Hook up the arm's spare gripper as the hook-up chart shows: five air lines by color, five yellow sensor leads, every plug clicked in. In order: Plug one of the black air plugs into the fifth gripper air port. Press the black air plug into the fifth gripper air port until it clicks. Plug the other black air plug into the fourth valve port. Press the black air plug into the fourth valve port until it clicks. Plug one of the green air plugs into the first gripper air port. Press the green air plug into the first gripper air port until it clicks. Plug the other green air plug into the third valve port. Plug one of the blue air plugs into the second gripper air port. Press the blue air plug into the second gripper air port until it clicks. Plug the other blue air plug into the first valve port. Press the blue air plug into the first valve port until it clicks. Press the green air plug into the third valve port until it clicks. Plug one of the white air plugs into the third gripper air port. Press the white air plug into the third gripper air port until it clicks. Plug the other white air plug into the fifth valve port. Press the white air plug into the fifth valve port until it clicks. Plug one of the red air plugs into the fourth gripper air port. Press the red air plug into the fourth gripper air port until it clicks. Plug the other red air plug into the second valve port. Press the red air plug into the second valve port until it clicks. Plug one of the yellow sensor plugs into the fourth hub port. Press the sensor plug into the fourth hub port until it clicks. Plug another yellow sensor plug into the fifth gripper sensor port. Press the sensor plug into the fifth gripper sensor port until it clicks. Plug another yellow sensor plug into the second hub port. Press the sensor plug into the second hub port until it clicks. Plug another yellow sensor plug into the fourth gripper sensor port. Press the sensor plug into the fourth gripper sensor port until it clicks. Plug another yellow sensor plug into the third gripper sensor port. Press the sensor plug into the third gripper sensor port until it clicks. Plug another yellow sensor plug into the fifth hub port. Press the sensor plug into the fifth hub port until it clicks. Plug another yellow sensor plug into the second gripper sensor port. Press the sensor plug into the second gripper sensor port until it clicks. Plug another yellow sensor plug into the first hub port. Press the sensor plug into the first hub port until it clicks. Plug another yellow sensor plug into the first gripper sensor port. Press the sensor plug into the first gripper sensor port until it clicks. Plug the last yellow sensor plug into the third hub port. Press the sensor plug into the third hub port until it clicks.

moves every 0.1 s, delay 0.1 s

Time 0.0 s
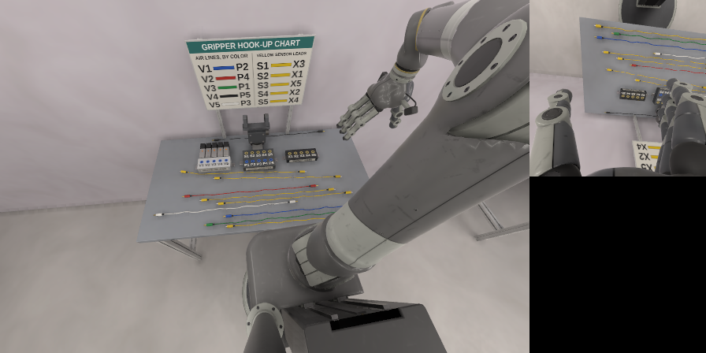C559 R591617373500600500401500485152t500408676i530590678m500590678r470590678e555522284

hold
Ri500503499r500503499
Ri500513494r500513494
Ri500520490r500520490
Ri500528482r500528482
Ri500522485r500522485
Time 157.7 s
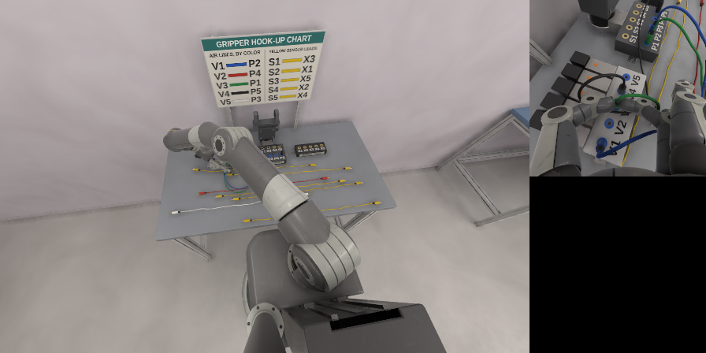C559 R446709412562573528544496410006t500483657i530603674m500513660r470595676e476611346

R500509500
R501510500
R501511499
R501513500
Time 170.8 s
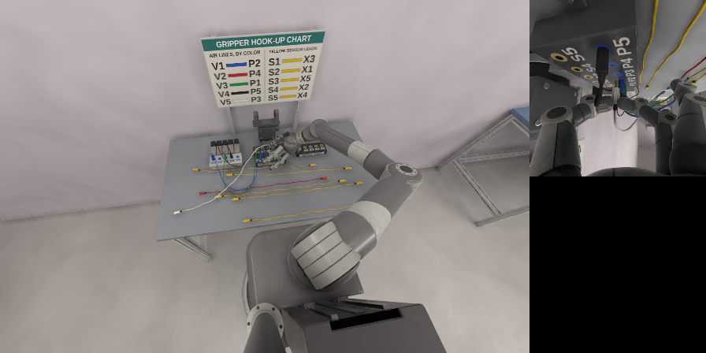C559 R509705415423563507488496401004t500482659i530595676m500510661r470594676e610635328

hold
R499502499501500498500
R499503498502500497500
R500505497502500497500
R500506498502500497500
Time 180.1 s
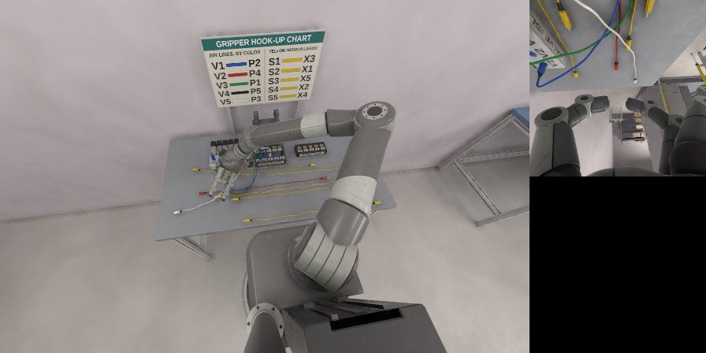C559 R443687364434573484513490401024t500475658i530625657m500523660r470624657e577597355

R456501473499496500500
R456501473499496501500
R457503473500496500500
R459507474500497500500
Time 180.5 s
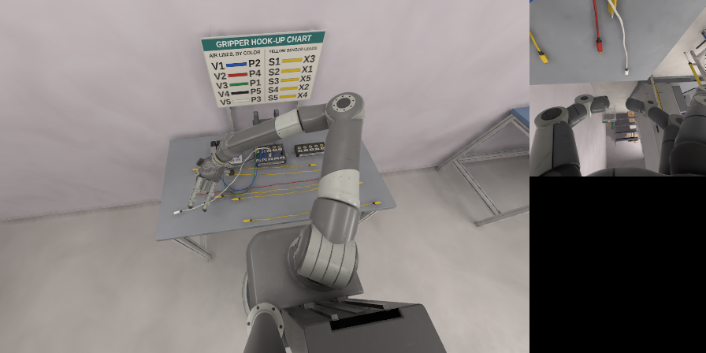C559 R422688352435573478519488403024t500475658i530625657m500523660r470624657e557596361

R463511478500497500500
R469519481499497500500
R474526484499498501500
R479532487500498501500
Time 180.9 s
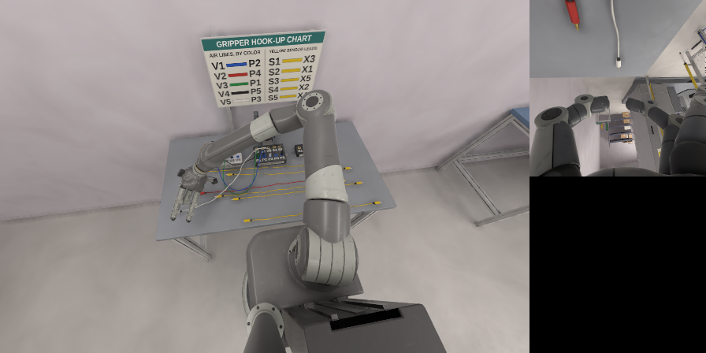C559 R407692342437573475523487404024t500475658i530625657m500523660r470624657e537597364

R482534489
R485532490500499500500
R487527492
R491519495500500500500
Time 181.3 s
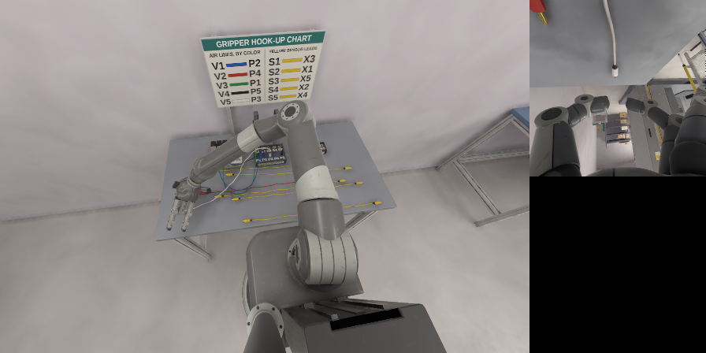C559 R397708335437573472527486405024t500475658i530625657m500523660r470624657e525607365

R495512497
R498505498
hold
hold
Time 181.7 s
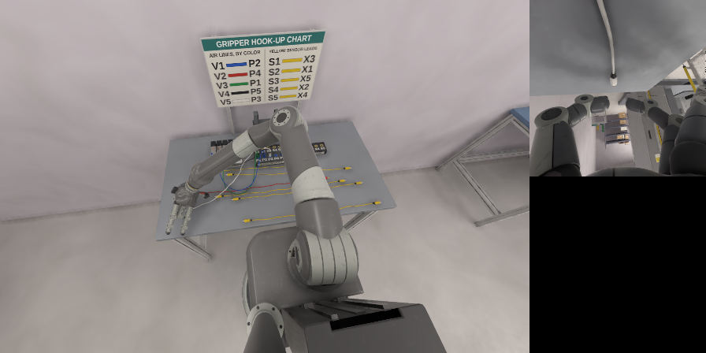C559 R394714333437573472527486405024t500475658i530625657m500523660r470624657e520611365

hold
hold
R500503500
R501507501
R501511501500499500500
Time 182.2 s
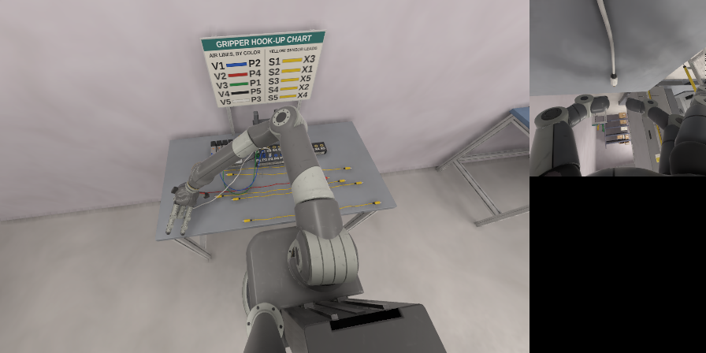C559 R394715334437573472527486405024t500475658i530625657m500523660r470624657e520611365

R501513501
R500515500
R500515500
R500513501
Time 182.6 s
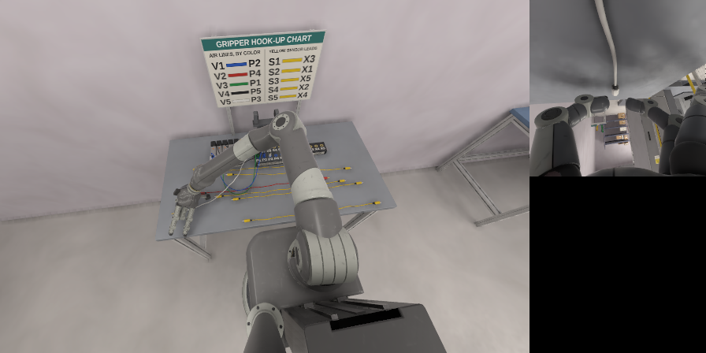C559 R394720334438573471528486405024t500475658i530625657m500523660r470624657e519616365

R501509500
R500505500
R500503500
hold
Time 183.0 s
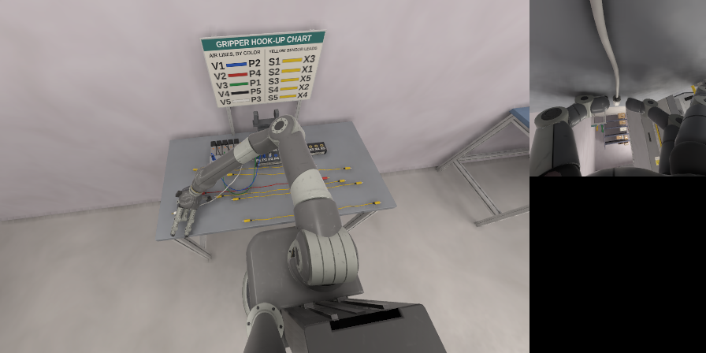C559 R394724334437573471528486405024t500475658i530625657m500523660r470624657e519620364

hold
R501502499499500500500t500505501m500495500
hold
Rm500495500
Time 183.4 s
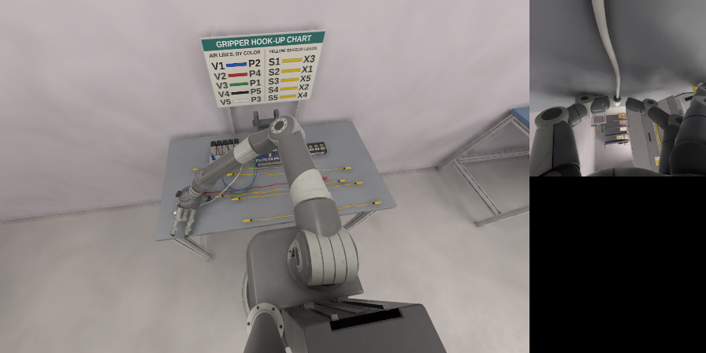C559 R394725334437572471528486405022t500476657i530625657m500522660r470624657e519620365

R500502499t500503500m500495500
Rt500502500m500495500
R500502499t500502501m500495500
Rt500503501m500495500
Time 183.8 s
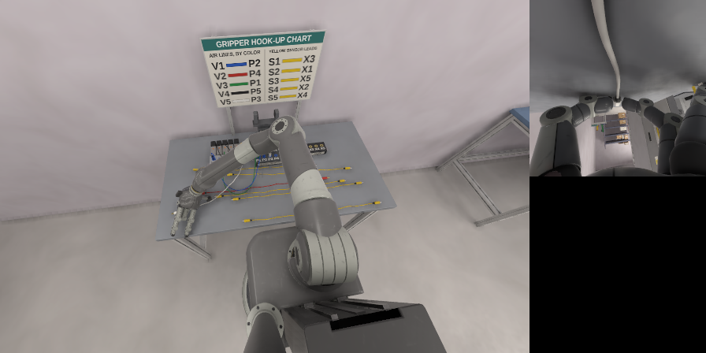C559 R394725334437572471528486405011t500481657i530625657m500516660r470624657e519620365

Rt500503501m500495500
Rt500499501m500499500
Rt500501499i500498501m500495497r500499501
Rt500503499i500497503m500494497r500498502
Rt500503499i500497503r500497503
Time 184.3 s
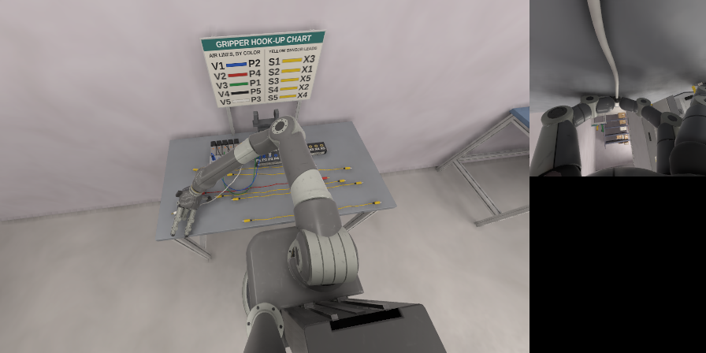C559 R394725334437572471528486405006t500482658i530624657m500512660r470624657e519620365

Ri500495504m500494497
Rt500504498i500497503m500493496r500497502
R500500499m500492496r500497502
R500498500t500505498i500500499r500497502
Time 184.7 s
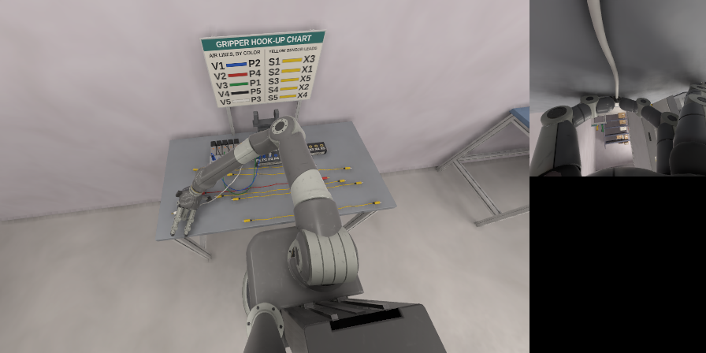C559 R394725334437572471528486405006t500483657i530619662m500512660r470621660e519620365

R501493501i500499500m500491495r500494504
R502485503501499498500t500506497m500490494r500494505
R505478506502499495500i500501499m500489494r500493505
R509471510503499493500t500507497i500501499m500489494r500492505
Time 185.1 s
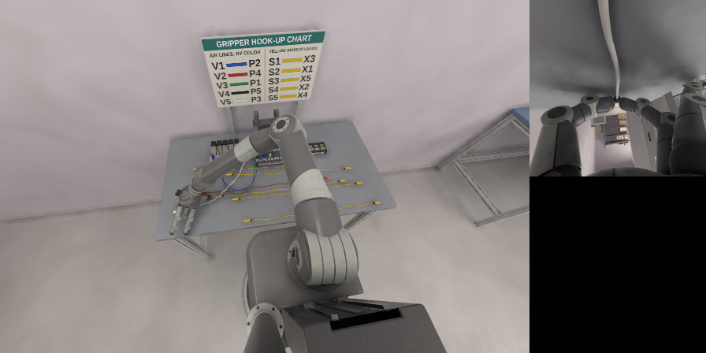C559 R395721335438573471528486405005t500483657i530613666m500512660r470615664e520617365

R513466515505498489500i500500499m500488493r500493505
R517462521506497485500t500508496m500487493r500492505
R518461523506497483500t500509495i500502499e495457491
R520464525507497483500m500486492r500497501
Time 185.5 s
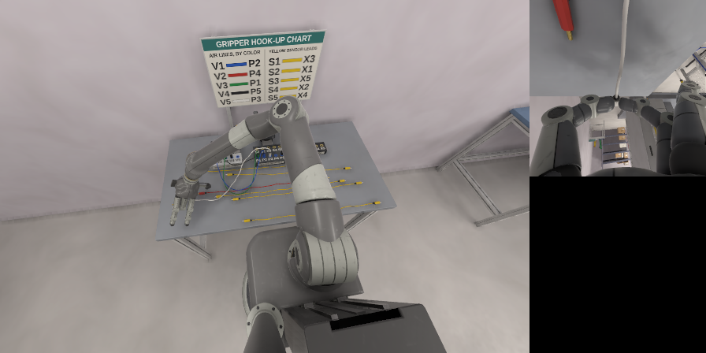C559 R401707342451584475528488405005t500483658i530608670m500511660r470607670e519598363

R522469528507497482500t500510494i500505496m500485491
R524477530507497482500i500505497m500484491r500502499
R526486532507497482500t500511494
R528493534507497482500t500511493m500483490
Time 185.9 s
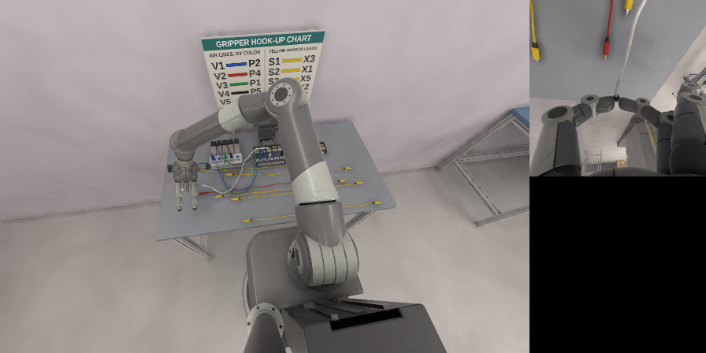C559 R409695352472594482529491405005t500483658i530609669m500511660r470604672e516582358

R529496535507497482500t500512493i500501499m500482489
R529498536507497482500i500498501r500499500
R529498537508498482500t500513492i500496502m500481488
R530499536508498481500i500496503m500480488r500498501e481503495
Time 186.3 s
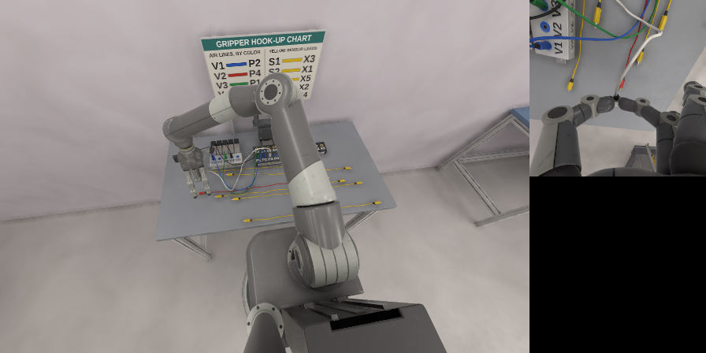C559 R424692370501600493532493405005t500483658i530612667m500511660r470605671e509578354

R530499536508497481500i500495503m500480487e481506496
R530499536508497482500t500514491i500495503m500479486r500498501
R530499536508497482500i500497501r500498501
R531500536508497482500t500515490i500497502m500478485r500498501
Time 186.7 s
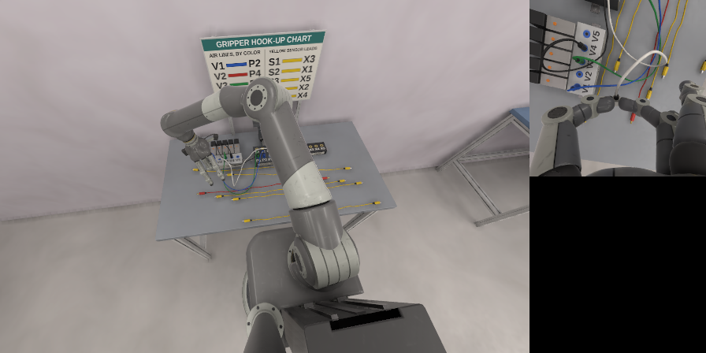C559 R438691386528596505534496406005t500483658i530606671m500511661r470603672e502579352

R530500536508498482500i500496502m500477485r500498501
R530499535508498482500i500495503m500477484r500497502
R528502533507497482500t500516490m500476484
R524507529507497484500t500517489i500497501m500475483r500497501
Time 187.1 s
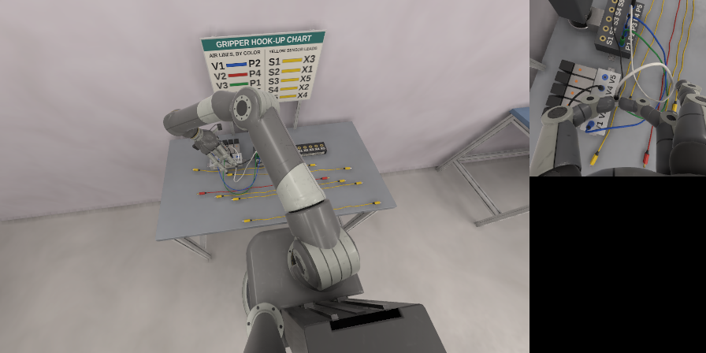C559 R452690402551584517536497407005t500483658i530602673m500511661r470601673e494584351

R519514522506498486500i500497501m500473482r500497501
R513520514505498488500e485531500
R507524508505498490500t500519488i500497501m500472480r500498501
R503525503504498493500
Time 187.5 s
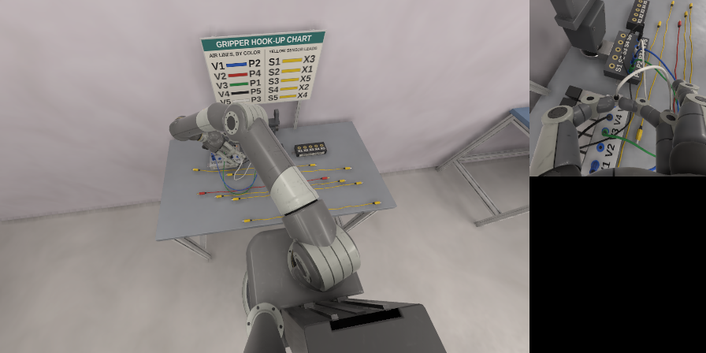C559 R461695412567570525538496408005t500483659i530598675m500511661r470597675e487596351

R500521500503498495500
R500515500502499497500t500518488i500498501m500473481r500498501
R500509500t500515491i500496502m500478486r500495502
Rt500512493i500494503m500483490r500493503
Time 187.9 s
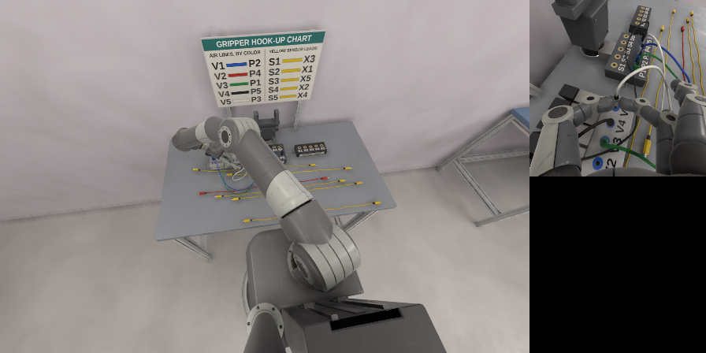C559 R461704413572563529540497408004t500483659i530596675m500511661r470596675e482606349

Rt500510494i500497502m500485491r500496502
Ri500499500r500500501
Ri500502499r500503499
hold
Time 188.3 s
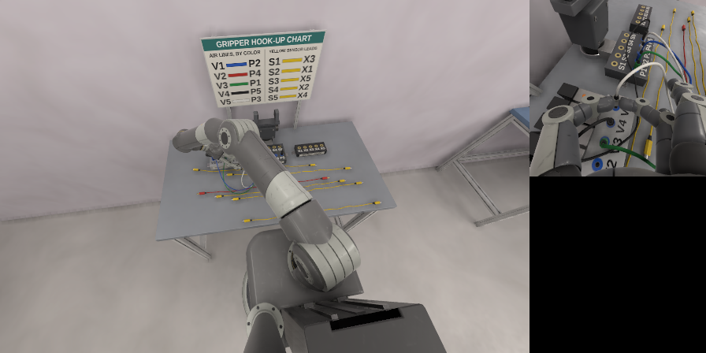C559 R461705413572563529540497408004t500483659i530591678m500511661r470591678e481607349

hold
hold
R500502499501500500500
R500503498502500499500
R500505498503500499500
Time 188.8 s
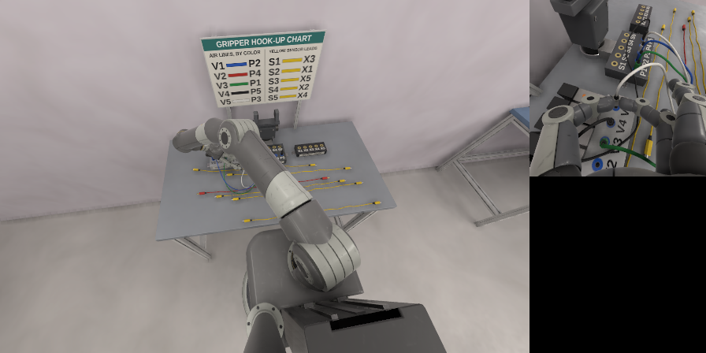C559 R461705413572563529540498408004t500483659i530593677m500511661r470594677e481607349

R500507499
R500507499501500500500
R500507500
R500507500
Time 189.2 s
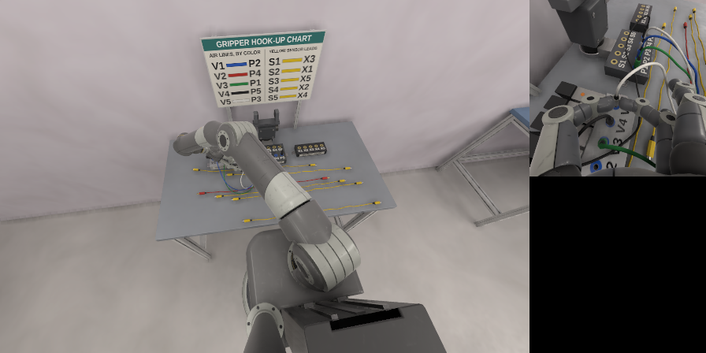C559 R461708413572562531540500408004t500483659i530593677m500511661r470594677e480608348

R500507499t500511493i500502499m500483490r500501499
R500507499t500513492m500480488
R500506500t500515491m500478486
Rt500516490m500475484
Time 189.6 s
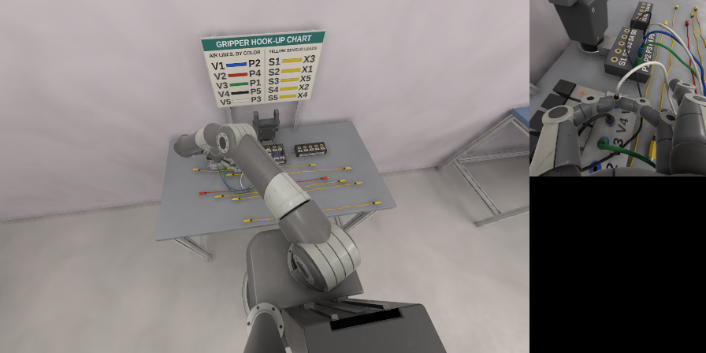C559 R461709413572561532540500408004t500483659i530594677m500511661r470594676e479610348

Rt500518488m500473481
Rt500520487m500471479
hold
Rt500519487
R501502499t500514491i500508496m500479486r500508497
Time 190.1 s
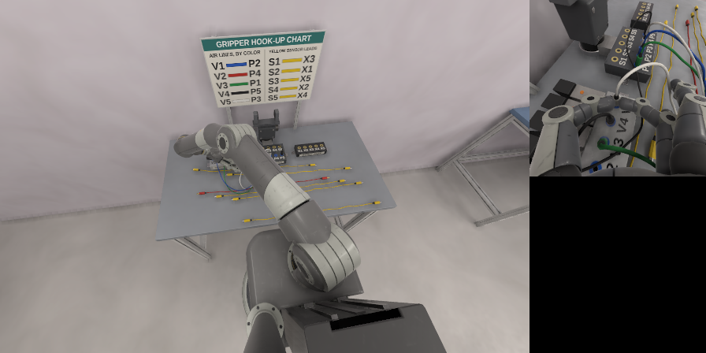C559 R461710413572561532540500408004t500483659i530595676m500511661r470595676e479611348

R501500499t500503496i500517491m500495494r500517491
R501500500498500502500t500495499i500523487m500508498r500522487
R502499501497500504500t500494500i500517489m500510499r500520486
R504497502496500506500t500493500i500514489m500511501r500515489
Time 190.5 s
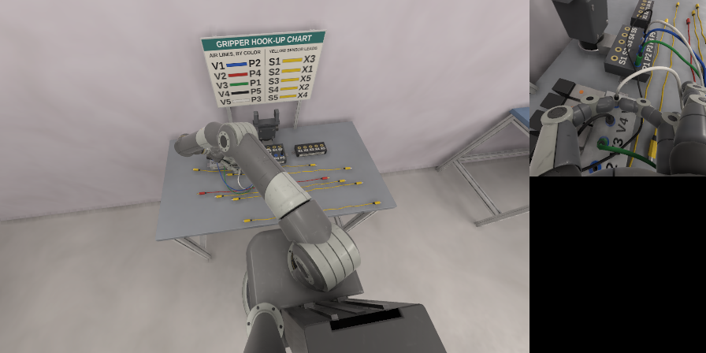C559 R461710413571564530540500408008t500482658i530614666m500513659r470612666e480609349

R506497503494500507500i500505495m500505501r500509492
R505498502494500506500t500496499i500505496r500505496
R503499502496501504500i500503497m500499500
Ri500504497
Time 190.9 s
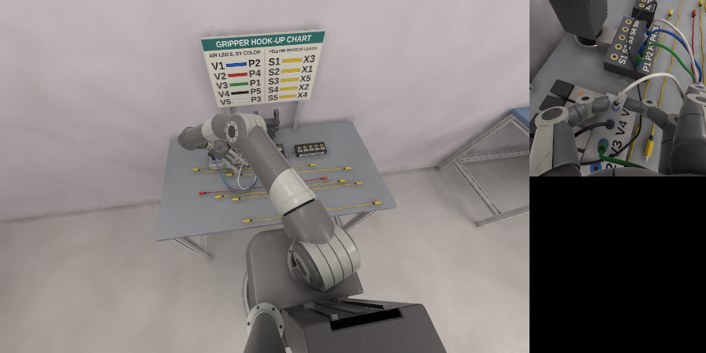C559 R463709414565572525540496408022t500476658i530618663m500521660r470625657e486604352

R500500500500500501500t500501500i500505495
Rt500502500
hold
hold
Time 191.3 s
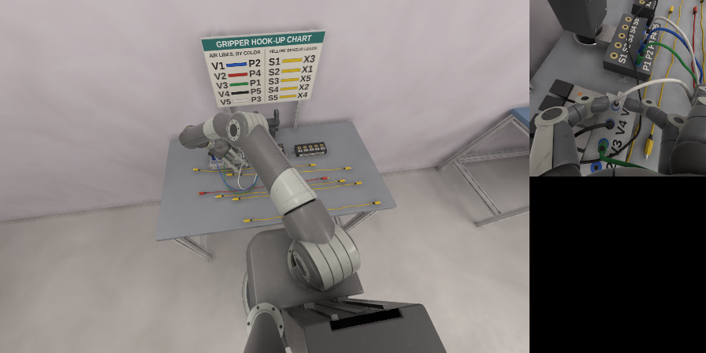C559 R463709414564573525540496408021t500476657i530623658m500520660r470625657e488604353

Rt500502501
hold
hold
Rt500504500m500496500
R499500499t500505500m500495500
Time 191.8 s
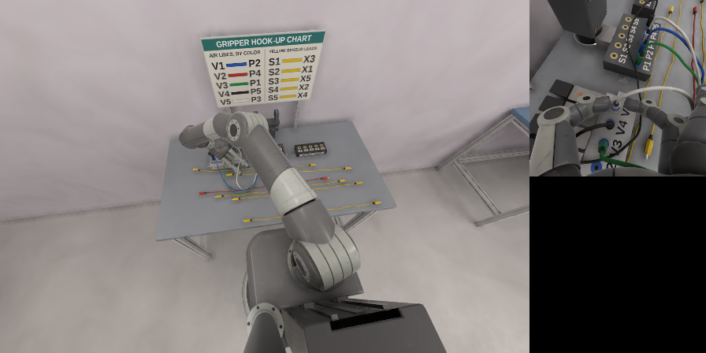C559 R463709414564573525540496408019t500478658i530624657m500520660r470625657e488604353

Rm500495500
Rt500504500m500495500
Rt500499500m500495500
Rm500495500
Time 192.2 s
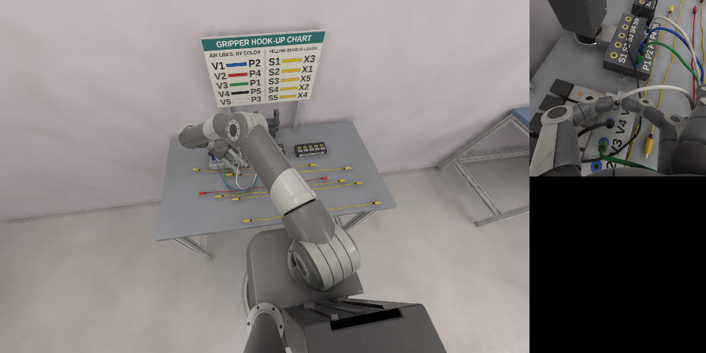C559 R463709414564573525540496408009t500482658i530624657m500515660r470625657e488604353

R501501500t500503498i500499501m500495497r500499501
R500503500t500511494i500496504m500485491r500496504
R500505500t500518490i500493506m500477484r500492507
R500507500t500518490i500492506m500475483r500491507
